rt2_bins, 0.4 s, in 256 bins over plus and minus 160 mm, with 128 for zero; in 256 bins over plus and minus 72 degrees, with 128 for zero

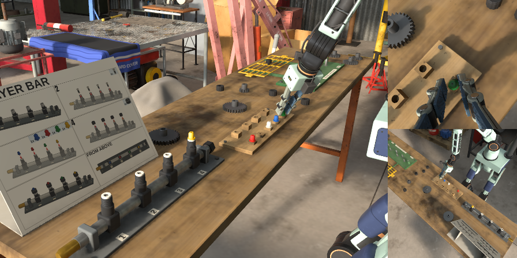R 426 -279 46, 40 -28 -87, -58 -81 0, 22. Base. Camera 15 924 528, 49 -77 -41, -84 -54 1

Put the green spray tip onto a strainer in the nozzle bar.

0 128 128 128 128 128 128 255 128 128 128
